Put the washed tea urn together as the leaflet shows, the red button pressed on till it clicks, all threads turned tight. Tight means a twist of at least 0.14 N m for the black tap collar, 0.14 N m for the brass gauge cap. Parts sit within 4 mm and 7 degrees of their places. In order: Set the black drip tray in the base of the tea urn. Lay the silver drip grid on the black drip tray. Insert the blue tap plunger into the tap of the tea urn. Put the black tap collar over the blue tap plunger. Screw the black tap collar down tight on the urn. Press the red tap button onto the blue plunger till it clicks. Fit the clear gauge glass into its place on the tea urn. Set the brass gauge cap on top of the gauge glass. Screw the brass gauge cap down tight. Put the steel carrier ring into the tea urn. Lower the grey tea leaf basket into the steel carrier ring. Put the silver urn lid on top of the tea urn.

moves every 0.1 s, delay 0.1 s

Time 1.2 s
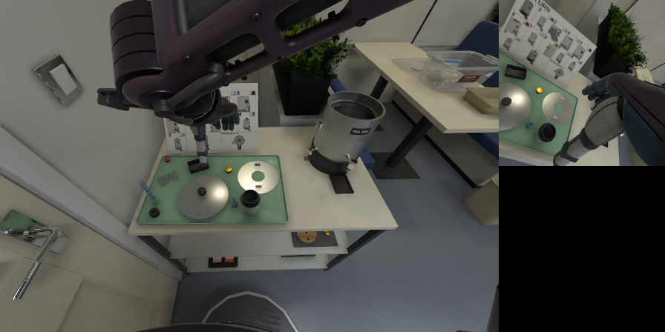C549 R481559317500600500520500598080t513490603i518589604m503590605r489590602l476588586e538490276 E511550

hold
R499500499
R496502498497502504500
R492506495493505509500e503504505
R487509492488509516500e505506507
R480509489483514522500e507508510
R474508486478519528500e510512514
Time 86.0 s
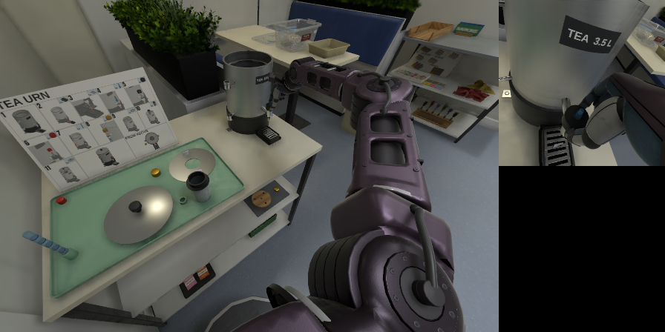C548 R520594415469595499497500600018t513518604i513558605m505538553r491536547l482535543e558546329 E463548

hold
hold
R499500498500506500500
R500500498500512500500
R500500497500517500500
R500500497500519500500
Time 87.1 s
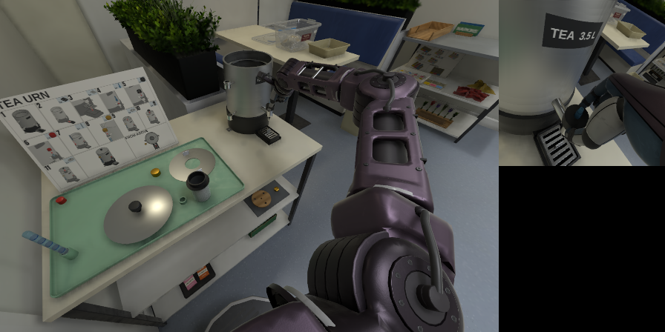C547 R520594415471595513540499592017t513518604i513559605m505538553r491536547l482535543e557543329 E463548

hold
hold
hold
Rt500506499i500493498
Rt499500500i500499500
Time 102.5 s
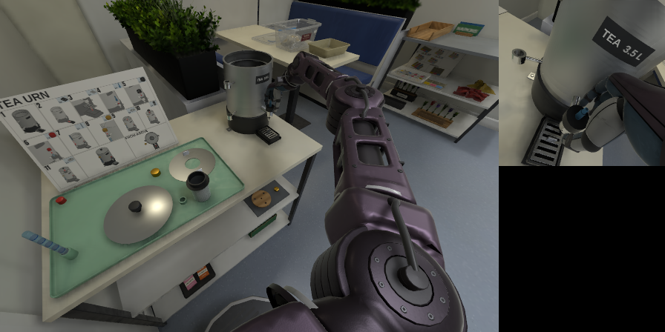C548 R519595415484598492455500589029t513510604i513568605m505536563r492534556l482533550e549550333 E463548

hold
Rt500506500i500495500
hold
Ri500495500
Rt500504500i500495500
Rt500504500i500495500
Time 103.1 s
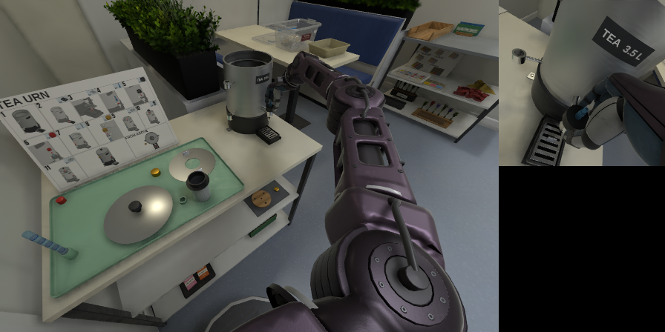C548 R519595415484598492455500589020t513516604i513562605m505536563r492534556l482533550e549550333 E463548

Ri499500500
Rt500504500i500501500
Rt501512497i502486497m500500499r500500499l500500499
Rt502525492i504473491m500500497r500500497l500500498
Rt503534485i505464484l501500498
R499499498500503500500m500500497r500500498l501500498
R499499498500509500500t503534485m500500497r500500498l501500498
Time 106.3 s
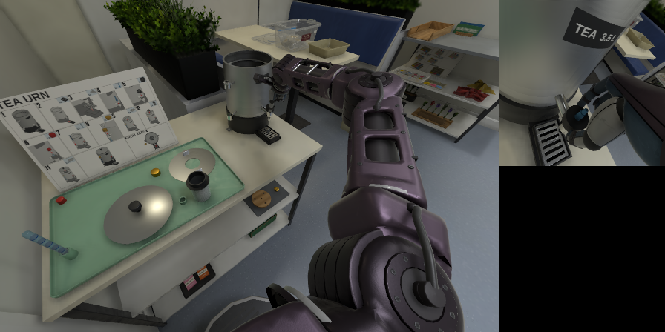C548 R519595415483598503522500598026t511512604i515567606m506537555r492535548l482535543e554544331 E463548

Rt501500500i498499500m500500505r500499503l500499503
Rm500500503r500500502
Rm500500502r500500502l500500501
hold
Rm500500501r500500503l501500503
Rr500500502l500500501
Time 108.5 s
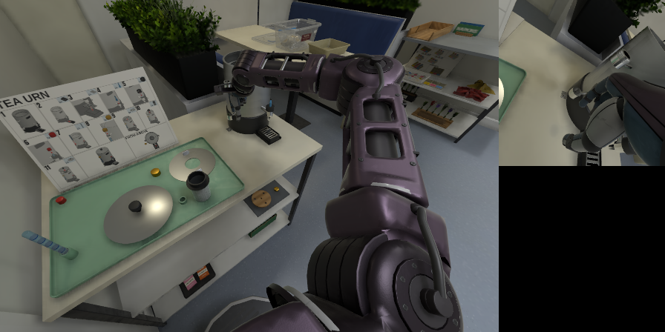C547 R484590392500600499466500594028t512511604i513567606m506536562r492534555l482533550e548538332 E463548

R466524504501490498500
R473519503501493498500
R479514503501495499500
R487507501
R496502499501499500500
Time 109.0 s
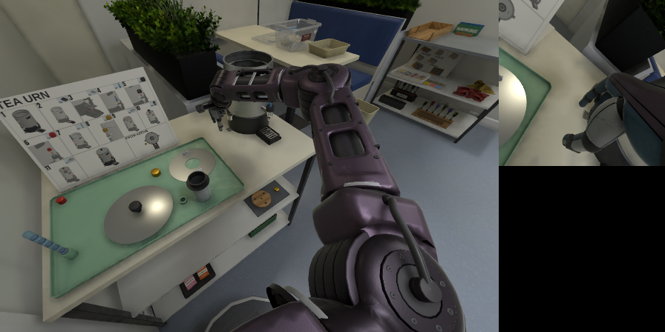C548 R468602395504600501451501587028t512511604i513567606m506536562r492534555l482533550e531543335 E463548

hold
hold
hold
hold
B500500501
B502500510
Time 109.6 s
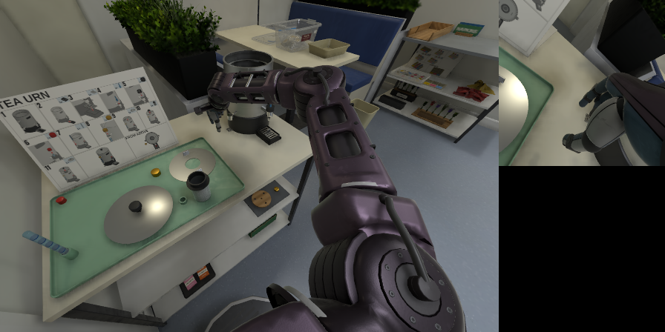C547 R467602395504600502451500587028t512511604i513567606m506536562r492534555l482533550e531543335 E463548

B506499524
B510499540
B514499553
B516499563
B517499569
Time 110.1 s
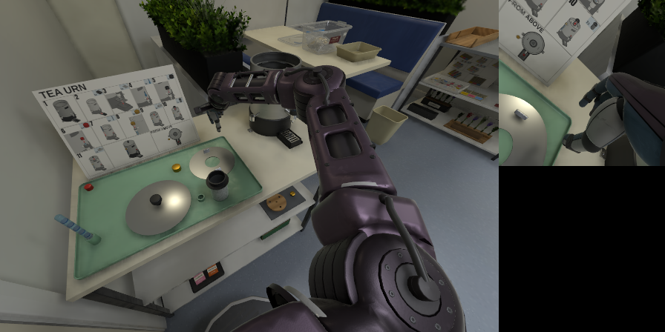C548 R467602394504600502451500587028t512511604i513567606m506536562r492534555l482533550e531543335 E463548

B517499571
B517499568
R500499499 B515498562
R500499499 B513499551
B509499537
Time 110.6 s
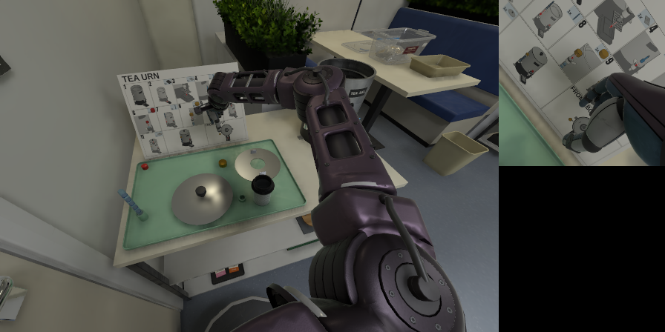C548 R467602394504600502451500587028t512511604i513567606m506536562r492534555l482533550e532543335 E463548

B505500521
hold
hold
hold
hold
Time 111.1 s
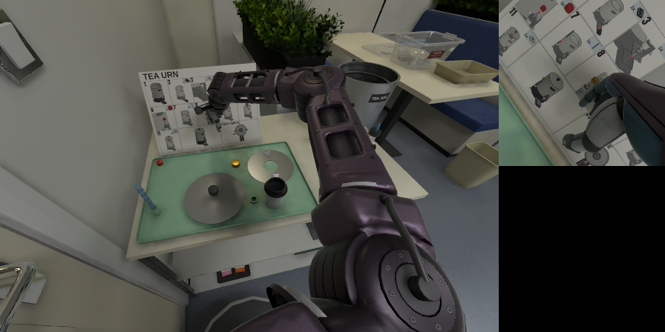C547 R467602395504600502451500587028t512511604i513567606m506536562r492534555l482533550e531543336 E463548

hold
hold
hold
R492500495501497499500t501505501i500495500
R483502491501493498500
R473505487502489498500t501505500
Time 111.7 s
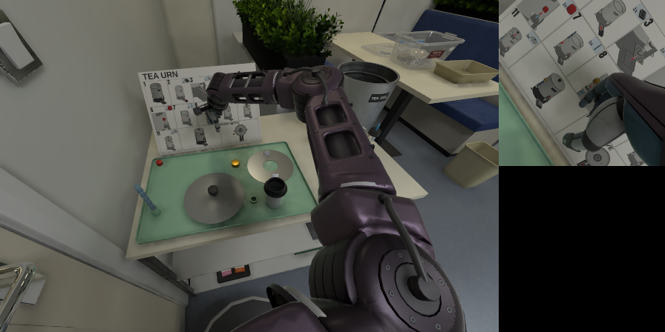C547 R464602393505600503447500585023t512514605i513564606m506536562r492534555l482533550e529544336 E463548

R467506484503486497500t500504499i500495499
R461507482503483496500t501511498i501488498m500500498r500500499l500500499
R456507480503482496500t500501500i499500500m499500500r500500501l501500500
R454508480504481497500i499504501m500500501r500500501e466504497
R454508480505481497500t499495501l500500501
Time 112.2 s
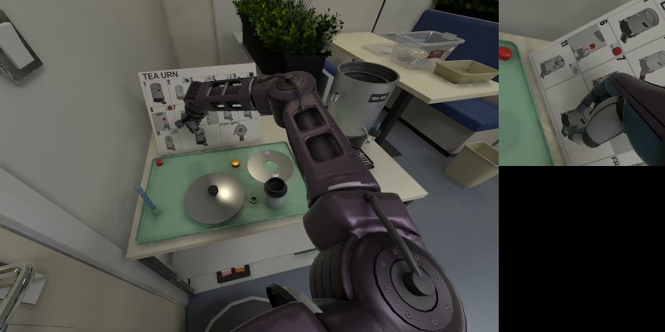C548 R445606385509599510426500567016t513519604i513560605m505536562r492534555l483533550e516546335 E463548

R454508480505481497500i500502500
R455508479505481497500
R457508480505482498500
R461508482505484498500
R468509486504487499500
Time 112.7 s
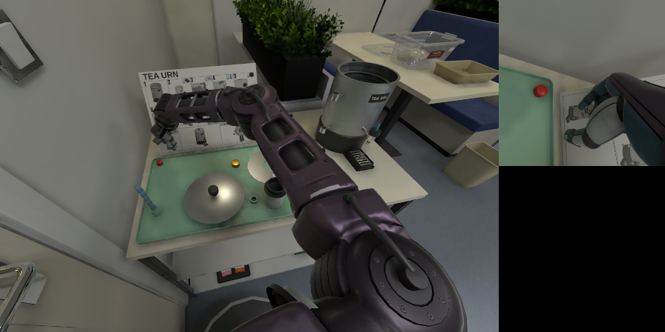C547 R424611377510597521409500541019t512517605i513561605m506536563r492534556l482533550e500552331 E463548

R473511488503489499500
R484514492502493499500
R492515495
R497509498
hold
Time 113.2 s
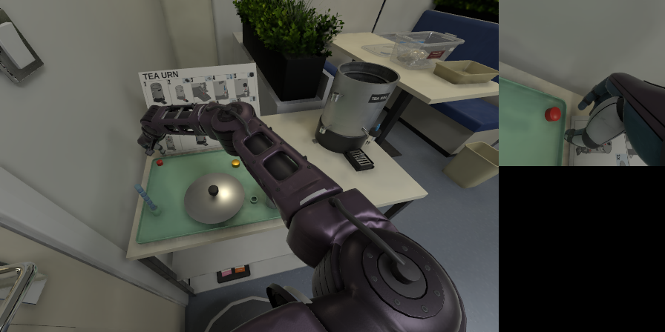C547 R416617374509597524405501531019t512517605i513561605m506536563r492534556l482533550e492558327 E463548

hold
hold
R498506497
R495513496
R494519495
R495520495
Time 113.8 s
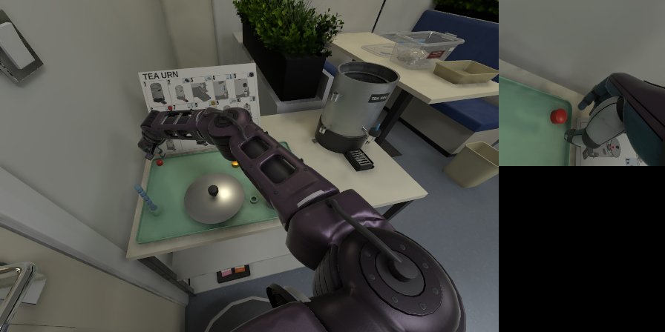C547 R414621373508597524405501531019t512517605i513561605m506536563r492534556l482533550e490561326 E463548

R498516497
R499512498
R500506499
R500502499500500501500
hold
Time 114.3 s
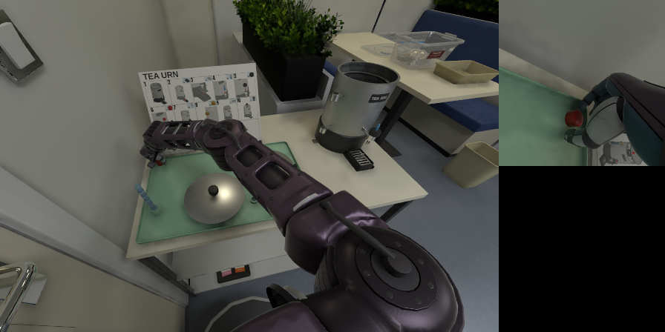C547 R414627372508597524405500531019t512517605i513561605m506536563r492534556l482533550e488565324 E463548

hold
Rt500506500i500495500
hold
Rt500506500i500495500
Rt500505500i500495500
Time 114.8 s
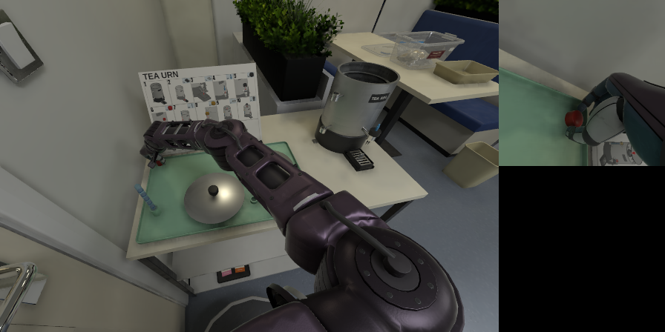C547 R414627372508597524405500531011t513522605i513557605m506536563r492534556l482533550e488565324 E463548

Rt500505500i500495500
Rt500501500i500498500
Rt501505498i501495498m500500499r500500499l500500499
Rt501510497i501491497m500500497r500500497l500500498
Rl501500498
R500495498m500500497r500500497l501500498
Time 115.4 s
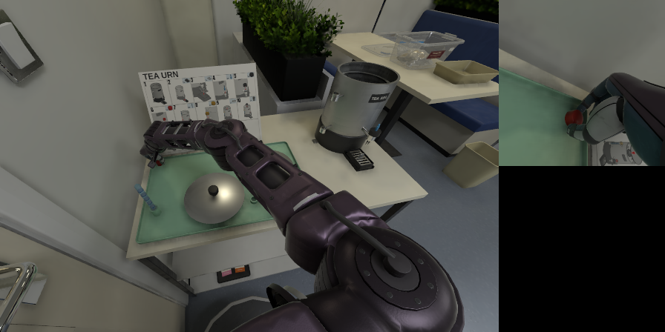C547 R414627372508597524405500531008t513525604i513554605m506536561r492534554l482533549e489565324 E463548

R500490498m500500497l501500498e500490503
R500486499r500500498l500500498
R500487499m500500497r500500498l500500498
R501491499
Rm500500497r500500498l500500498
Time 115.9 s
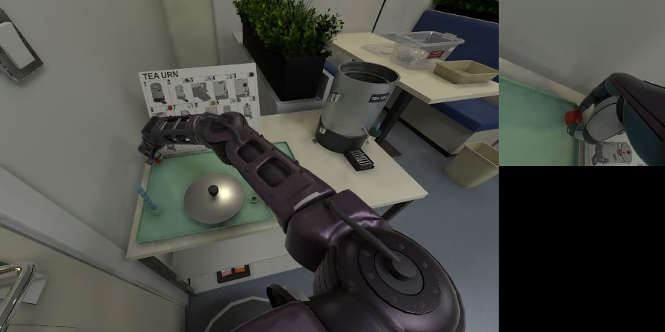C547 R414622372508597524405500531008t513525604i513554605m506537556r492534551l482533546e490560326 E463548

hold
hold
R502489498m500501499r499501498l500501499
R507480497500501500500
R522477496500504500500
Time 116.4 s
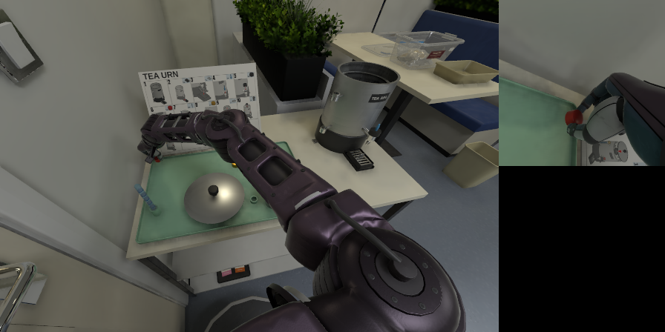C547 R415619372507597525405499531008t513525604i513554605m506537554r492534548l482534544e492557327 E463548

R537481493500508500500
R549484490500510500500
R555486488500511500500
R558488488500512500500t500509498m500500499r500501499l500501499
R559488489500512499500e554485506
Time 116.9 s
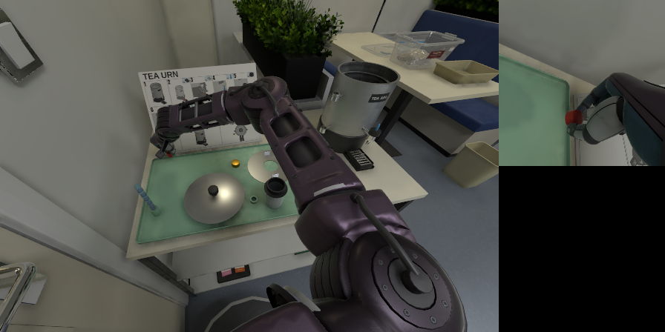C547 R435611369510597524410499544008t513525604i513554605m506538553r491535548l482534544e516545335 E463548

R558488490499512499500e552487502
R559488490499512499500e553488498
R558488492500512500500
R559488494500513499500
R559488496500513499500
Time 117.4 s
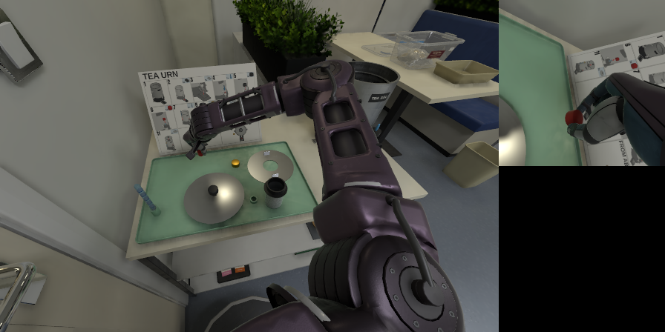C547 R464605364514597522421498561008t512525605i513554605m506537552r491535547l482535543e542541334 E463548

R559488498499513499500
R559487500499513499500
R559487502500513499500e548504479
R559487504500513499500
R558488505500512499500
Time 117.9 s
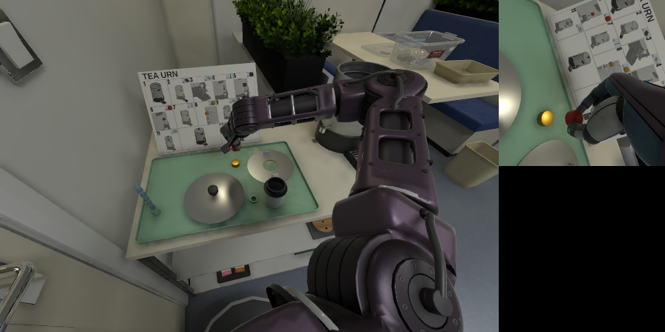C547 R493599364519597518436498577008t512525605i513554605m506537552r491535547l482535543e567543324 E463548

R558488506500512499500
R559487507500513499500
R558487507500513499500
R559487507500513499500
R558487507500513499500
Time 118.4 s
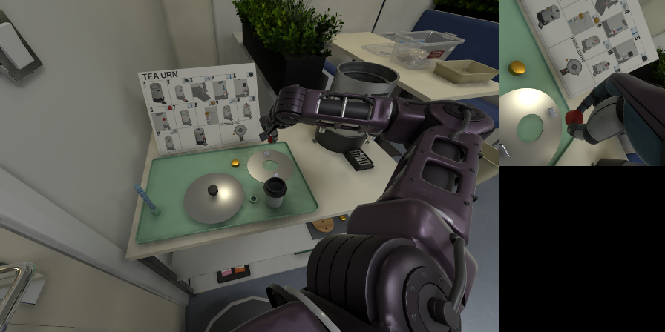C547 R519594367522597514452498588008t512525605i513554605m506537552r491535547l482535543e582551313 E463548

R558487508500513499500
R557488507500513499500
R558488507500513499500e515507477
R558487507500513499500e514500478
R558487507500513499500e513494479
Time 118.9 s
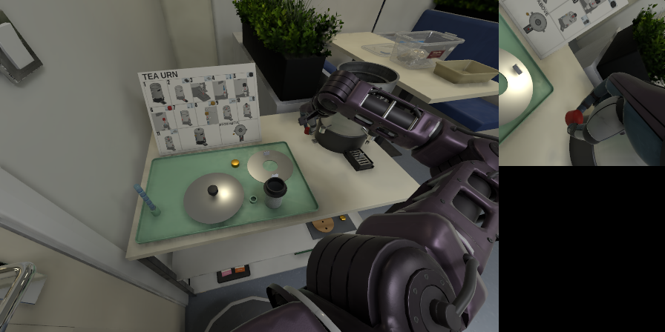C547 R551587371525597508474499597008t512525605i513554605m506537552r491535547l482535543e594558298 E463548

R557487507500513499500e511490482
R557487507500513499500e509487485
R557487507500513499500e507487487
R556487507501512499500
R554488507501512500500
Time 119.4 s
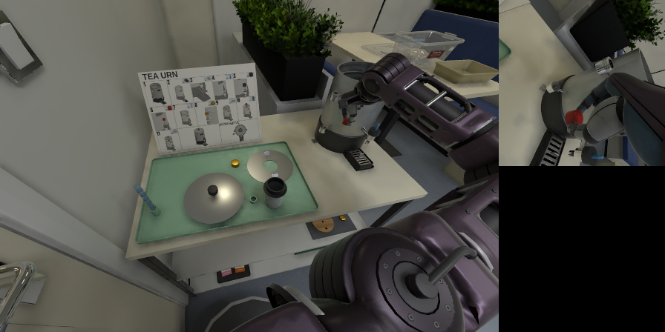C547 R580582374526596502496499600008t512525605i513554605m506537552r491535547l482535543e598554290 E463548

R549490506501511500500
R541493505500510499500
R533497504500508499500
R521505503500505499500
R510512501
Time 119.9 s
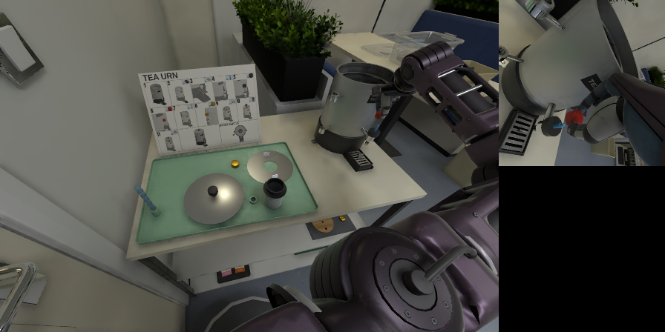C547 R601578377526597498513499599008t512525605i513554605m506537552r491535547l482535543e598553290 E463548

R503510500
hold
hold
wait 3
R498500501
hold
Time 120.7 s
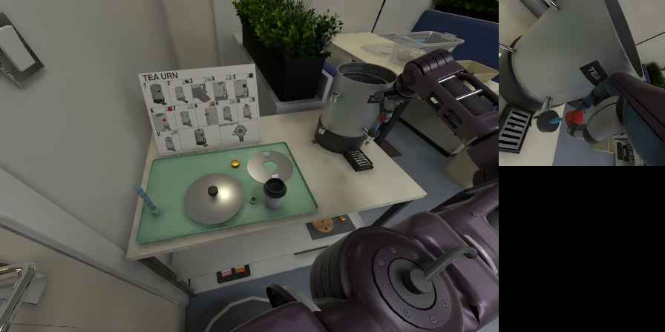C547 R603582377527596498513498599008t512525605i513554605m506537552r491535547l482535543e598553290 E463548

R498499501
hold
hold
hold
R499501499500500501500
R499503499500500503500
